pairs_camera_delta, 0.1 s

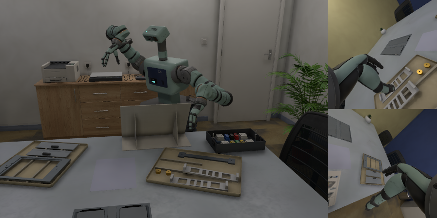R -309 -269 1631, 0 95 31, -70 22 -68, 81, tips 13 -10 103, 18 89 104, 3 90 105. L 139 87 1346, -13 98 14, 32 -9 94, 35, tips 13 -7 104, 13 -73 105, 5 -37 62. Base. Camera 742, 0 -95 -31

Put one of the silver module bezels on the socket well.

R: position x=+0 y=+0 z=+0 | L: position x=+45 y=+12 z=+28 rotation rx=+8.2 ry=-2.9 rz=-3.8 index index_x=+0 index_y=+0 index_z=+0 middle middle_x=+0 middle_y=+0 middle_z=-1 | base forward=+0 left=+0 turn_left=+0.0
